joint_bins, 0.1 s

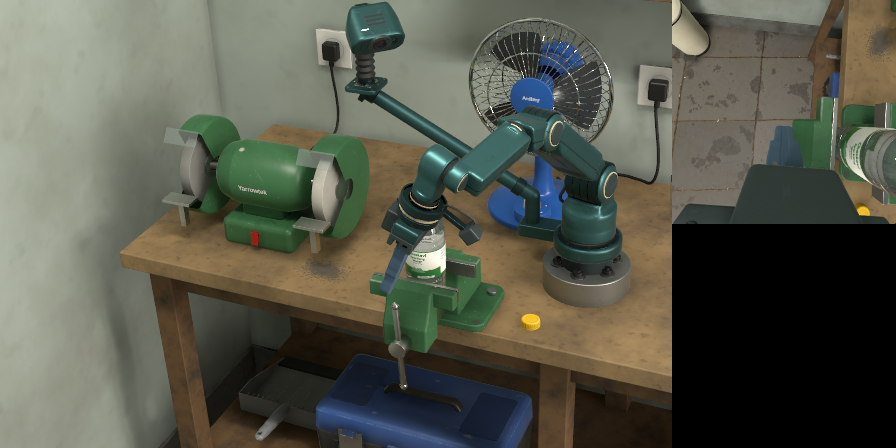R joints 14 40 57 -22 78 79, 341 -212 962, 0 -37 -93, -100 0 0, 0. Camera 1614 407 1888, -76 -42 -50, -45 89 -7

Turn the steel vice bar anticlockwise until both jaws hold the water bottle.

134 137 122 131 126 123 1
